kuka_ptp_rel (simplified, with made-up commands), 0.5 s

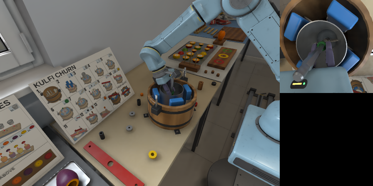R joints -10 39 10 94 -23 91 -10, 489 157 137, -51 0 -86, 0 100 0, 23. Torso joints 472. Base. Camera 241 643 564, 52 -59 -62, -78 -62 -6

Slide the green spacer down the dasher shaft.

PTP_REL {A1 -0.12, A2 0.68, A3 -0.07, A4 0.45, A5 0.56, A6 -1.47, A7 0.54}
GRIP(0.0)
